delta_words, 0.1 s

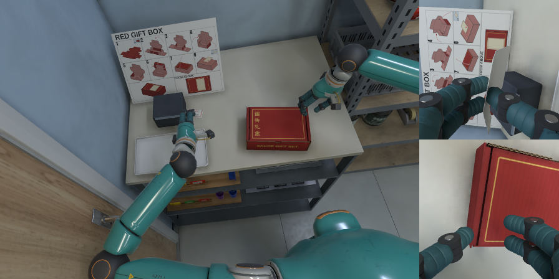R 247 793 524, -25 97 0, -96 -24 -14, 29, tips 0 -24 146, 12 22 146, -12 23 146. L -156 750 496, -3 42 91, 4 91 -42, 0, tips 0 5 144, 12 -7 146, -12 -9 146. Base. Camera 929, -10 87 47, 99 12 0

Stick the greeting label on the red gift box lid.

R down 2 tipaway 0 close 1t500500500i500500500m500500500 L right 60 away 1 cw 1t500493497i500510495m500509496 B500500500
